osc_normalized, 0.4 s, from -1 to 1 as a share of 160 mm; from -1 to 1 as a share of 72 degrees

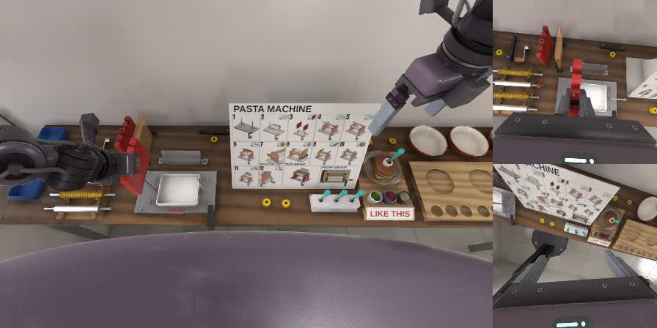R 376 -277 438, 0 0 -100, 34 -94 0, 110. L 398 298 228, 50 -1 -87, -1 -100 0, 16. Base. Head 0 63. Camera 118 0 769, 45 0 -89, 0 -100 0

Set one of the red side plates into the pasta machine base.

[0.000, 0.000, 0.000, 0.000, 0.000, 0.000, -1.00, -0.003, 0.034, -0.037, 0.000, 0.010, 0.000, 1.00, 0.000, 0.000, 0.000, 0.000, 0.000]
